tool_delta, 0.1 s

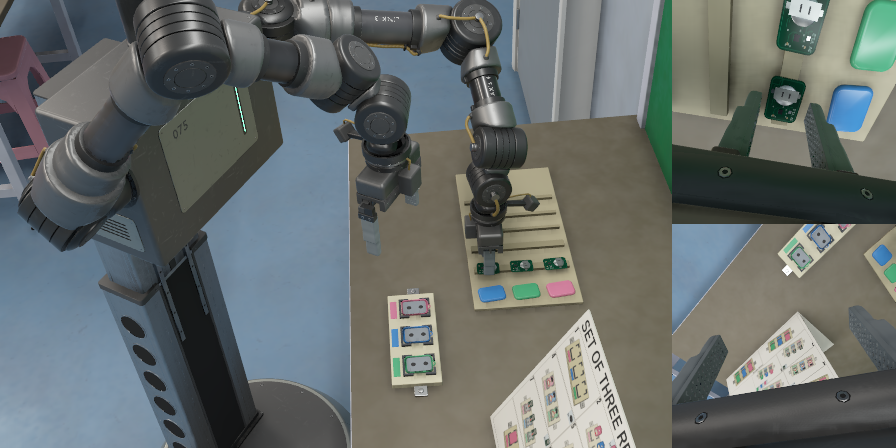R -15 928 995, 0 100 0, 52 0 85, 110. L 163 1310 1268, 0 100 0, -4 0 -100, 40. Camera 1349, -7 68 73, 99 11 0

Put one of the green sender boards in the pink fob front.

R500500500500500500500 L500500509500500500500
